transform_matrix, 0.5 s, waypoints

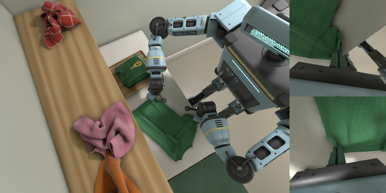R 446 -215 23, 0 0 -100, 94 35 0, 3. L 278 23 24, -1 -2 -100, -81 -58 1, 2. Base. Camera 679 77 1044, -17 -30 -94, -88 47 0
right matrix: -0.349 0.937 0.001 0.446 0.937 0.349 0.005 -0.215 0.004 0.002 -1.000 0.023; gripper: 0.003
left matrix: 0.581 -0.814 -0.006 0.278 -0.814 -0.581 -0.016 0.023 0.009 0.014 -1.000 0.024; gripper: 0.002
base: 0.000 0.000 0.000

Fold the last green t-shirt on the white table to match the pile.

right matrix: -0.347 0.937 -0.041 0.449 0.938 0.347 -0.010 -0.214 0.005 -0.042 -0.999 0.029; gripper: 0.001
left matrix: 0.555 -0.830 -0.052 0.287 -0.832 -0.554 -0.030 0.026 -0.004 0.060 -0.998 0.048; gripper: 0.000
